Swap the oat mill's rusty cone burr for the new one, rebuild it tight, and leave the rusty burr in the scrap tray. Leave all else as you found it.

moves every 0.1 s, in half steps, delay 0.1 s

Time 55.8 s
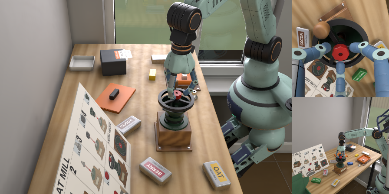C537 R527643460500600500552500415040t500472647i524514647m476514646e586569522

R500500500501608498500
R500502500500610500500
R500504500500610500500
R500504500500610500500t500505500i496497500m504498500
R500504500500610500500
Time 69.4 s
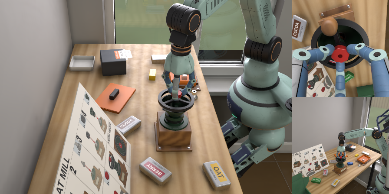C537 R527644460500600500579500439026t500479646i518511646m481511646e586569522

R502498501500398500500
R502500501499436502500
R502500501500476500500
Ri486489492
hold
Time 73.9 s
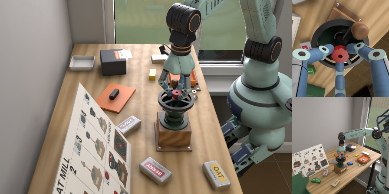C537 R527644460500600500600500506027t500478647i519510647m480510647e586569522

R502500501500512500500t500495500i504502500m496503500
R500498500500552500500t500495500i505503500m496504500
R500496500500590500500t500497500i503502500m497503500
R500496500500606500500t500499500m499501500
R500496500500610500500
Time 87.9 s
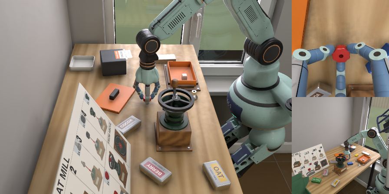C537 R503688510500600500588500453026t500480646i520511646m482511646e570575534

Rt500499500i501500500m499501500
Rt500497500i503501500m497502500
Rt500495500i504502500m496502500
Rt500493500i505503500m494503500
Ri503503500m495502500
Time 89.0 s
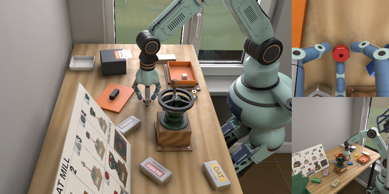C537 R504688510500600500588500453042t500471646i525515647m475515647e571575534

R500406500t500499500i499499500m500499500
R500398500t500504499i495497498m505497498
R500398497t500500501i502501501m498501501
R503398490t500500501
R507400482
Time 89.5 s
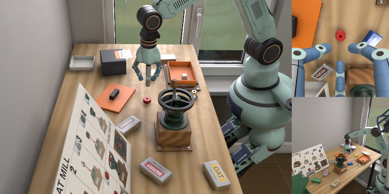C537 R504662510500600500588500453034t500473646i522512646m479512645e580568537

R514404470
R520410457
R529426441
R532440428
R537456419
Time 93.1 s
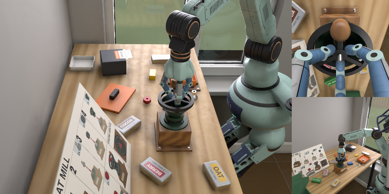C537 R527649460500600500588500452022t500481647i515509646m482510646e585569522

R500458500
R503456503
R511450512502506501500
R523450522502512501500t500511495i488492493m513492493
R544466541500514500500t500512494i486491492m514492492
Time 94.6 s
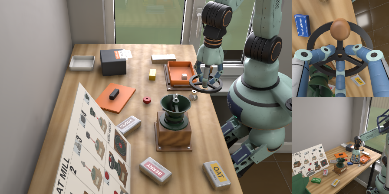C537 R556655490500600500565500424021t500481646i515509646m483510646e610556549

R502598501500516500500
R500598500500516500500
R500596500500514500500
R500576500500508500500
R500556500
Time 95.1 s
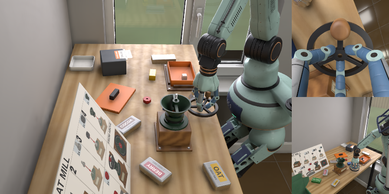C537 R557682490501600500553500415021t500481646i515509646m483510646e600560538

R500538500
R500526500t500510496i489492494m511492495
R500512500t500503498i496497498m504497498
R500502500t500499500i501500500m499500500
Rt500496500i503502500m497502500
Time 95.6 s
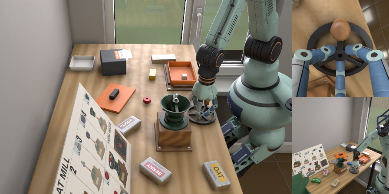C537 R557690490500600500553500415022t500481646i516509646m482510646e595562533

Rt500495500i504503500m496503500
Rt500491500i509505500m492505500
Rt500491501i510506501m492505501
Rt500491501i510505501m492505501
R500498500i507504500m493504501
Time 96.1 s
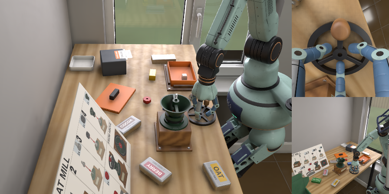C537 R557690490500600500553500415038t500473646i523513646m476514646e594562533

R500478500t500495501i505503500
R500452500502500501500t500502499i497498499m502498499
R500424500t500510498i488493497m512493497
R502406501500500500500t500505500i497498500m504498500
R500400500t500503501i498499501m502499501
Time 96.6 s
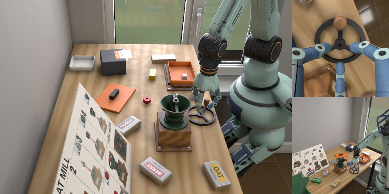C537 R557677490499600500553501415036t500474645i522513645m477513645e600559538

R501398498t500499501i501500501m499500501
R498396496t500505498i493496498m507496498
R494400492t500503499i498499499m503498499
R483404483t500507498i493496497m508496497
R470410470t500498502i503502502m498501502
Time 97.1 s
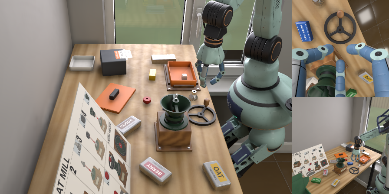C537 R556649489499600500553500415028t500477645i519511645m481511645e611556549

R453428453m497502502
R439450439
R431472430t500498500
R428488427
R428500427
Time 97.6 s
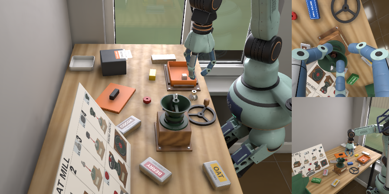C537 R541634475500600501553500415033t500475647i521512647m479512647e602559539

R431508430
R447526445
R464548465
R483566483
R495572496
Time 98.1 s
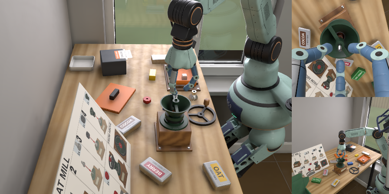C537 R527641460500600501553501415034t500475647i522512647m478513647e587568523

R500558500
R500540500
R500518500
hold
R500500500
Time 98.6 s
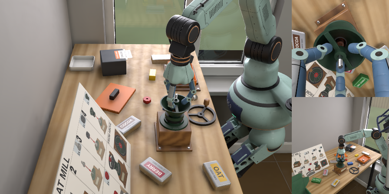C537 R527652460500600500553500415034t500475647i522512647m478513647e585570521

Rt500505500i495497500m504497500
hold
Rt500505500m505497500
Rt500505500i495497500m505498500
Rt500505500i495497500m505498500
Rt500506500i495497500m506498500
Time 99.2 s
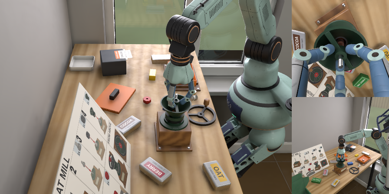C537 R527652460500600500553500415024t500480647i517510647m482510647e585570521

Rt500506499i499500499m506497499
Rt500507499i500500499m507497499
Rt500507499m503499499
Rt500507499
Rt500504497i494496497m507496496
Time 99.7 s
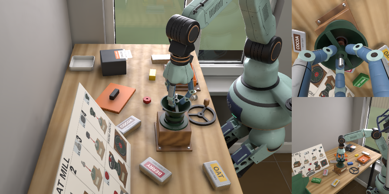C537 R526652460500600500553500415019t500485648i517510647m485508648e585570521

Rt500509495i487493494m514492493
Rt500513492i482490490m520489488
Rt500514493i482491490m521490488
hold
Ri483492491m520491489
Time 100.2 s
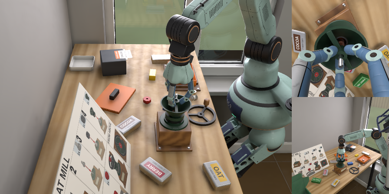C537 R526652460500600500553501415015t500486646i515508646m485507647e585570521

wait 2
R503482500
R503462500
R503446500
R503442500
R503440500
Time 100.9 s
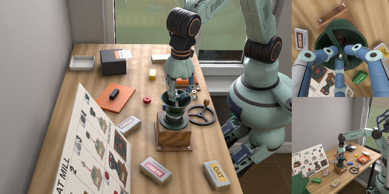C537 R527646460500600500553501415015t500486646i515508646m485507647e586569522

R501440498
R500438500t500511495i486493493m518492491
R500440497500498500500t500510496i487494494m516493492
R503442484500492500500t500511495i485493493m518492491
R504448464500486500500t500512494i484492491m520491489
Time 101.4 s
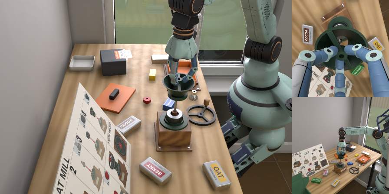C537 R527629460500600500553500415015t500486646i515509647m485507647e587568523

R507468435500484500500t500513493i483491490m521490488
R510492410500482500500
R512508398500480500500
R512520404500480500500
R509548427498478499500
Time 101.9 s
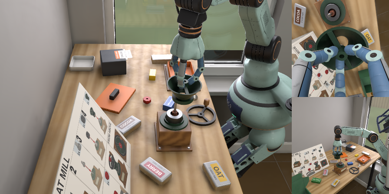C537 R529622444499600500564501423015t500487646i515509647m485508648e582578507

R506576453498478499500
R502592478500480500500
R501602496499480502500
R499604502497482500500
R500604503498482499500t500512494i483492491m521491488
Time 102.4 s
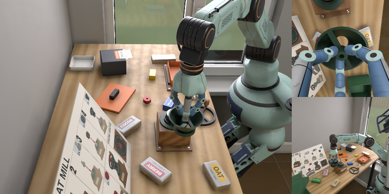C537 R530644429500600501580501439015t500487646i515509647m485508648e581584500

R500606500500482500500
R500600500499482502500
R500584503
R500562503500496500500
R499544502
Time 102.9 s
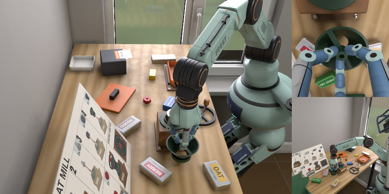C537 R530671429500600500588500452015t500487646i515509647m485508648e578587499

R500530500t500509496i487494494m516493492
R500514500t500503499i495498498m506497498
Rt500499500i501500500m499501500
Rt500497500i502502500m497502500
Rt500495500i504502500m496503500
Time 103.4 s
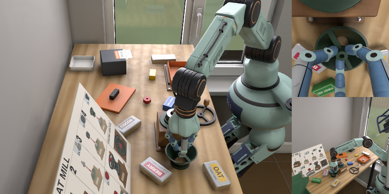C537 R530678430500600500588500453017t500486647i516509647m484508648e577589498

Rt500488500i508505499m492505499
Rt500488500m493505499
Rt500493500i503501500m496503499
Rt500499500m500501500
Ri498499500
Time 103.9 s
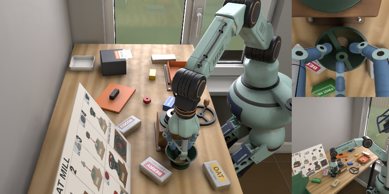C537 R530678430500600500588500453037t500473647i523514646m477513647e577589498

hold
hold
R500474500
R500444500t500494500i505503500m495503500
R501416498t500483500i515508500m486508500
R501400498i514508500
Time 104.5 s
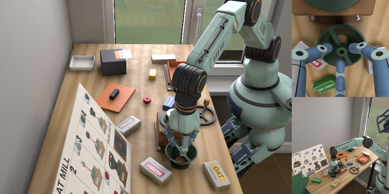C537 R530672430500600500588500453036t500474647i522513646m477513647e578587499

R500392500
R500394503
R498398514
R496408530
R493434559
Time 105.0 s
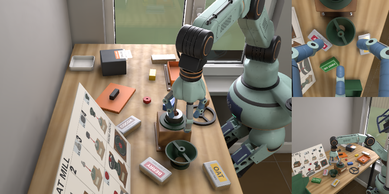C537 R530646430500600500588500453067t500458647i536521647m464521647e581583502

R488464586
R487486601
R488500602
R492524579
R493548552
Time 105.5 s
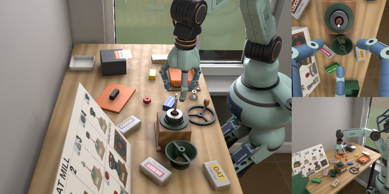C537 R528634453500600500588500453067t500458647i536521647m464521647e585571518

R495568525
R499582507
R500586500
R500582500
R500566500
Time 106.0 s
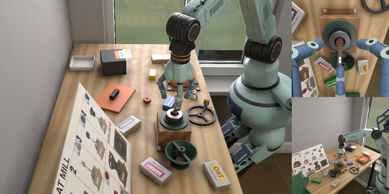C537 R527653460500600500588500453067t500458647i536521647m464521647e585570521

R500550500
R500538500
R500526500
R500514500
hold
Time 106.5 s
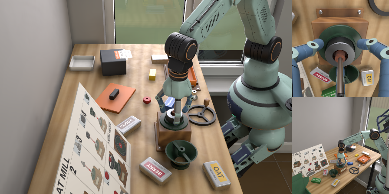C537 R527667460500600500588500453067t500458647i536521646m464521647e582572519

hold
Rt500505500i496497500m505497500
hold
Rt500505500
Rt500505500i496498500m505497500
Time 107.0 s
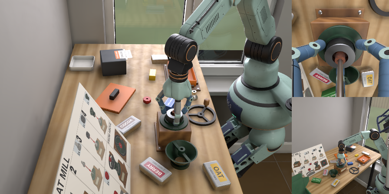C537 R527667460500600500588500453060t500462647i533519647m468519647e582572519

Rt500505500i496498500m505497500
Rt500505500i496498500m501499500
Rt500502500i496498500
Rt500500499i496498500m500500499
Rt500505498i495497498m508495497
Rt500514496i485491494m519489493
Rt500522492i476486488m528484487
Rt500523491i474485487m529483486
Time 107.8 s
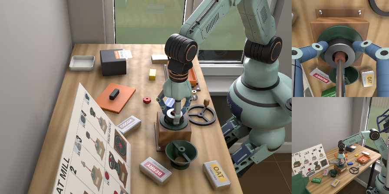C537 R527667460500600500588500453050t500467646i528516646m470517646e582572519

hold
hold
R500474500t500522492
R500450500
R502434501
R502428501
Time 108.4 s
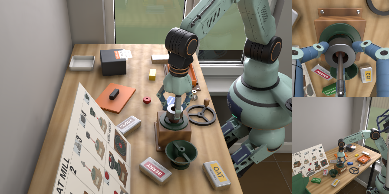C537 R527660460500600500588500453049t500468646i528516646m471518646e583571520

R500428500
R498428499m527481486
R500428500
R499432502
R490436512500498500500
